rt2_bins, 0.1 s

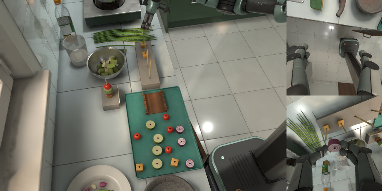R 537 -652 228, 31 -5 -95, 37 93 8, 28, tips 0 -24 145, 12 22 146, -12 21 147. L 411 361 278, 0 0 -100, 0 -100 0, 126, tips 0 75 145, 12 -74 147, -12 -74 147. Base. Camera 768 300 1014, -12 -55 -82, -97 25 -3

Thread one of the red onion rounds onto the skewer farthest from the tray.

0 129 120 128 129 128 126 227 128 128 128 128 128 128 128 128 128 128 128 128 128 128 128 0 128 128 128 128 128 128 128 128 128 128 128 128
